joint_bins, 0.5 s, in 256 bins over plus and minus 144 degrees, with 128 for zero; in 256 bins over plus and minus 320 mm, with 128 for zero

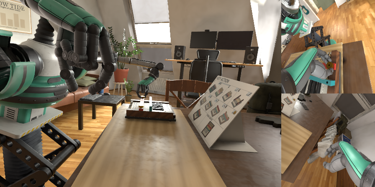R joints 143 97 -90 123 -90 91 -154, 420 -383 304, 1 0 -100, 100 -1 1, 22, tips 15 28 124, 24 65 125, 6 65 125, -10 40 66, -22 39 59. L joints 122 72 -120 63 116 -115 -153, 409 535 92, 0 0 -100, 82 58 0, 20, tips 15 -28 124, 24 -64 125, 6 -64 125, -10 -43 56, -22 -42 51. Torso joints 159. Base. Camera 545 -659 352, -12 97 -20, 99 14 5

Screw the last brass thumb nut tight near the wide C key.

128 128 128 128 128 128 128 59 128 128 128 128 128 128 128 128 128 128 128 128 128 128 128 127 129 129 127 130 129 133 61 128 132 129 128 125 129 128 126 128 128 128 128 128 128 128 128 128 128 128
